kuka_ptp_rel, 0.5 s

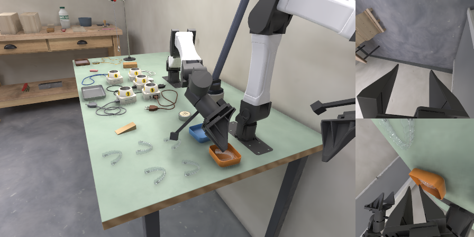R joints 73 62 49 19 57 -82, 206 372 45, -33 78 -53, -31 -62 -72, 21. L joints -96 -3 106 55 58 -24, 101 610 140, 49 36 -80, -83 46 -31, 75. Camera 538 780 420, -37 -79 -48, -91 42 1

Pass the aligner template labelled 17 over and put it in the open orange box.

R: PTP_REL {A1 -0.33, A2 -8.08, A3 2.31, A4 12.10, A5 2.21, A6 -3.06}
R: GRIP(61.9)
